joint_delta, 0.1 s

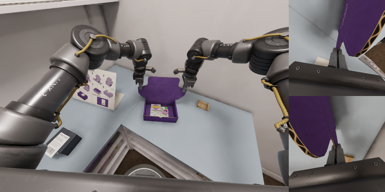R joints 106 19 -123 73 -69 24 -125, 623 -245 189, -2 0 -100, 100 -4 -2, 3. L joints 105 -6 -128 57 -64 35 -116, 632 56 192, -2 0 -100, -100 3 2, 2. Torso joints 768. Base. Head 3 48. Camera 130 4 662, 67 3 -74, 5 -100 0

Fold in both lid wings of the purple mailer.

R499501501499501501501498 L497498498495500502500498 B500500500
